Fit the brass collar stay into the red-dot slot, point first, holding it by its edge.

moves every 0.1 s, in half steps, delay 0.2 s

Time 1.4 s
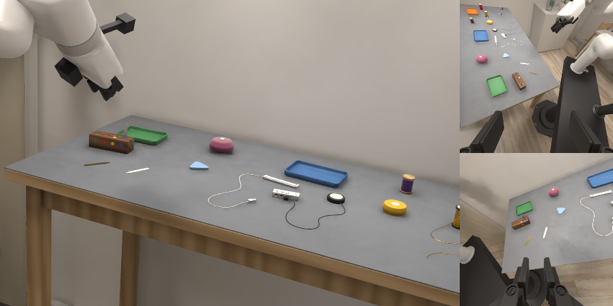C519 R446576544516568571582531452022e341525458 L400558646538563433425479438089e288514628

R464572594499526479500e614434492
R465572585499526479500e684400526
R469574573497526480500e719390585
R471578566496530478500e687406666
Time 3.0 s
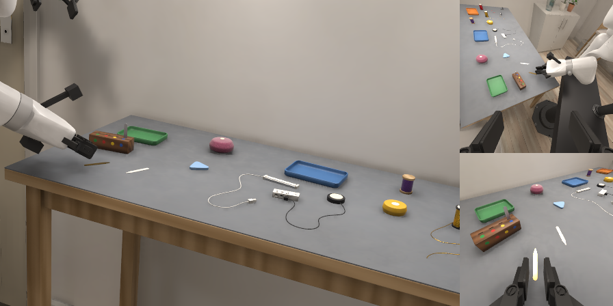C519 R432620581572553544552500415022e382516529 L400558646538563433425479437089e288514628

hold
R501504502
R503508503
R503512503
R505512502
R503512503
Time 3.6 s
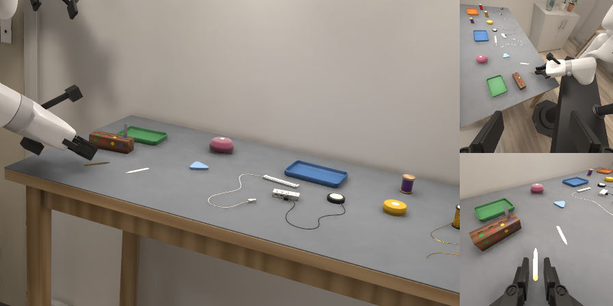C519 R433621582572553544552500415022e382517530 L400558646538563433425479438089e288514628

R503512503
R501512502
R501512502
R503510501
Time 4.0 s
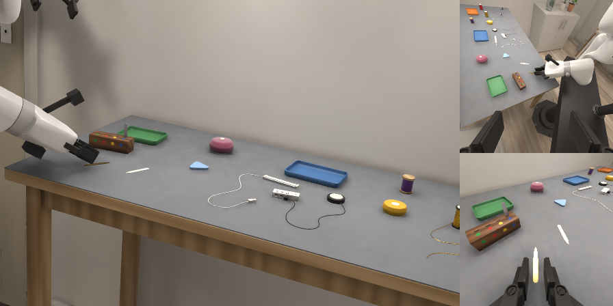C519 R433623582572553544552500415022e383519532 L400558646538563433425479438089e288514628

R500510500
R501508497
R500508500
R500500500
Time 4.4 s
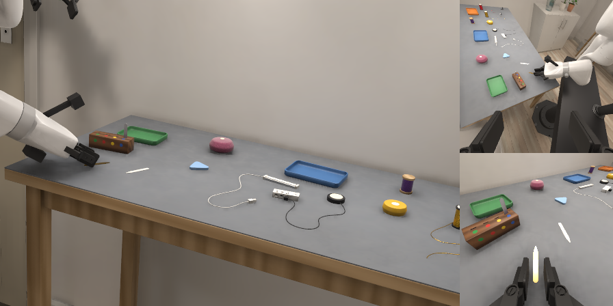C519 R433625582572553544552500415022e383520534 L400558646538563433425479438089e288514628

hold
hold
hold
hold
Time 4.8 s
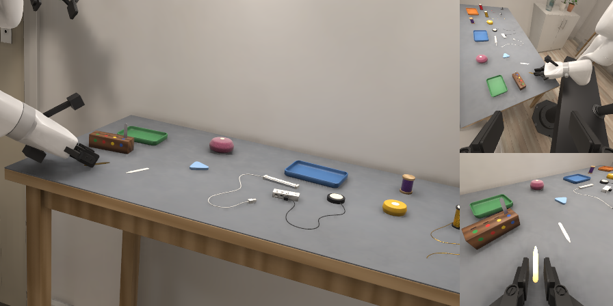C519 R433625582572553544552500415022e383521535 L400558646538563433425479438089e288514628

hold
R500502500
R500504500
hold
R500506500
hold
R500506500498500501490
R500506500498500501490
R500506500498500501490
R503506497498500501495
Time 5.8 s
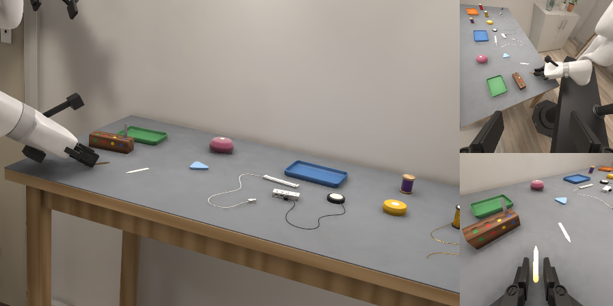C519 R433625583572553545553500415016e383521535 L400558646538563433425479438089e288514628

hold
R502506495
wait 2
R502502495498500501496
R502498495
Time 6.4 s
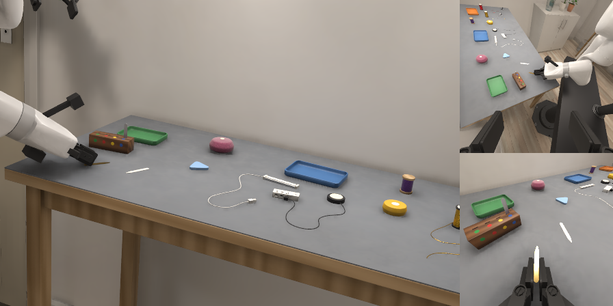C519 R433625583572553545553500415007e383521535 L400558646538563433425479438089e288514628

R503488497
R502480499500500500505
R499478503500500500508
R499484498
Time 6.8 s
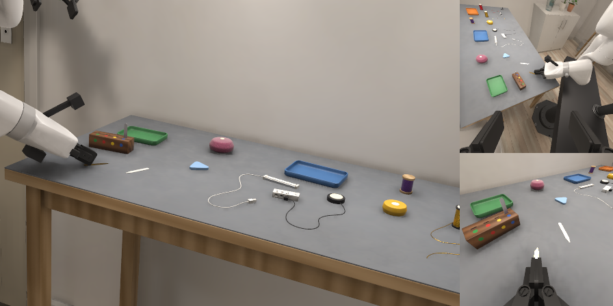C519 R433625582572553545553500415000e383520534 L400558646538563433425479438089e288514628

R498490501
R500496500
hold
R500502500
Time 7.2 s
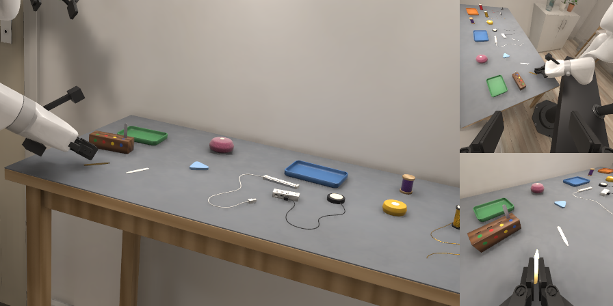C519 R433621582572553545553500415006e383517530 L400558646538563433425479438089e288514628

R501510497
R501516497
R502518499
R500512500500500500516
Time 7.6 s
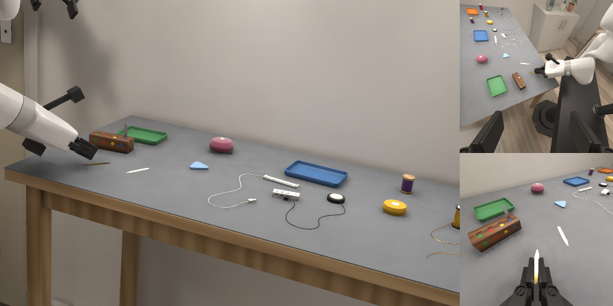C519 R433621582572553545553500415006e383518531 L400558646538563433425479438089e288514628

R500510500
hold
R500502500
R500496500
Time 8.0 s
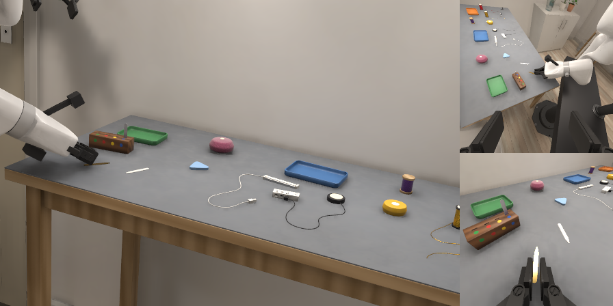C519 R433624582572553545553500415017e383520533 L400558646538563433425479438089e288514628

hold
hold
hold
R499500503500508500500
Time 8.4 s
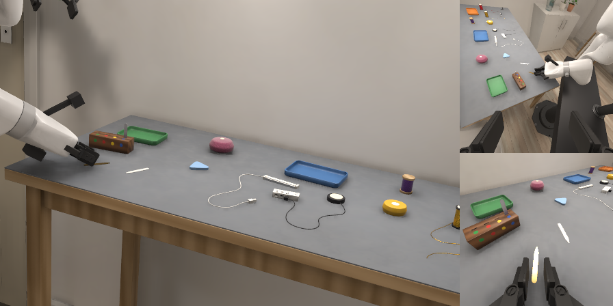C519 R433624582572553545553500415022e383520533 L400558646538563433425479438089e288514628

R500500504500514500500
R496502506500514500500
R498506501
R498508501
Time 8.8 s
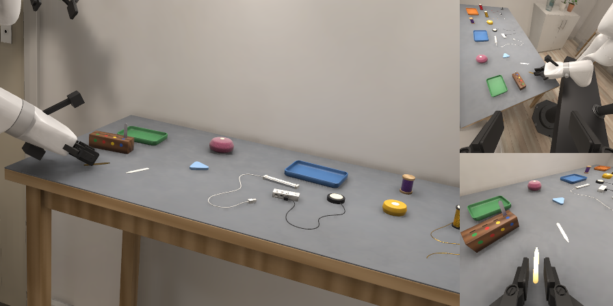C519 R433624583574553541548500412022e382520534 L400558646538563433425479438089e288514628

R501506502
R500506500
hold
R500506500500500500500
